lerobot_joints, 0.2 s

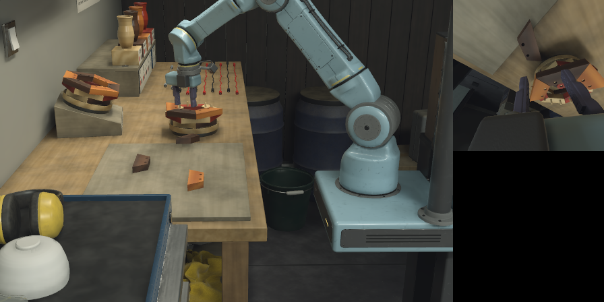R joints 27 36 -6 88 -19 69 -108, 528 -293 129, -6 -4 -100, 84 -55 -3, 48. Torso joints 498. Camera 429 1436 603, 0 -94 -34, -100 0 0
{"j1.pos": 26.8, "j2.pos": 35.7, "j3.pos": -6.3, "j4.pos": 87.9, "j5.pos": -18.7, "j6.pos": 68.6, "j7.pos": -107.9, "grip.pos": 67, "t1.pos": 498.0}

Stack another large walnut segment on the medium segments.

{"j1.pos": 24.4, "j2.pos": 36.1, "j3.pos": -6.7, "j4.pos": 90.6, "j5.pos": -20.9, "j6.pos": 66.5, "j7.pos": -106.9, "grip.pos": 67, "t1.pos": 498.0}
